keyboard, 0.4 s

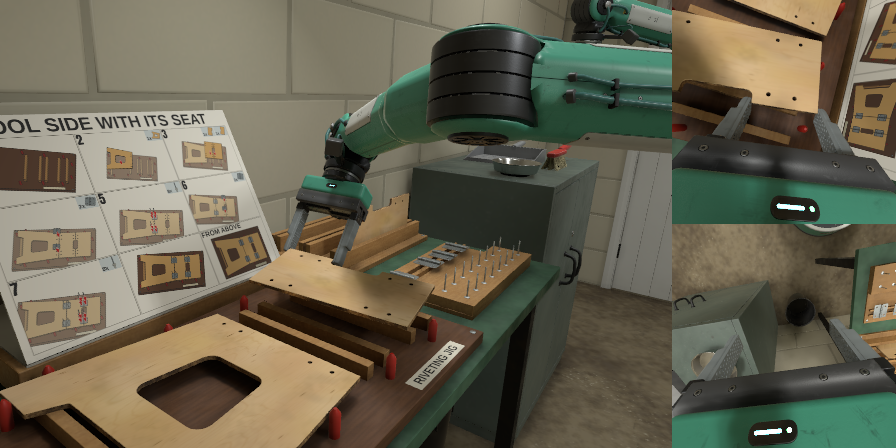R 581 18 1205, 0 100 0, -59 0 -81, 110. L -25 255 728, -30 80 -52, -88 -3 47, 79. Base. Camera 338, 1 27 96, 100 -4 0

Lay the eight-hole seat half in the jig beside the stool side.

L> d9 f25 s26 k6 e7 j3 x10
